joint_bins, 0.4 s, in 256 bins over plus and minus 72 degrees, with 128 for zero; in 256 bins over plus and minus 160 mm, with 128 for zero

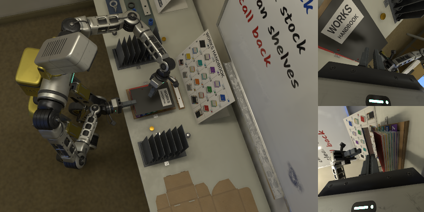R joints 21 24 -87 104 -69 -59 8, 379 40 79, 91 41 -5, -4 -3 -100, 2. L joints 77 31 -86 77 109 -79 10, 467 81 140, -27 -43 -86, -44 -75 50, 15. Torso joints 397. Base. Camera 501 -643 1916, 1 35 -94, 99 15 6

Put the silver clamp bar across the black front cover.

127 126 128 127 128 127 127 0 128 127 128 124 125 127 120 46 128 128 128 128
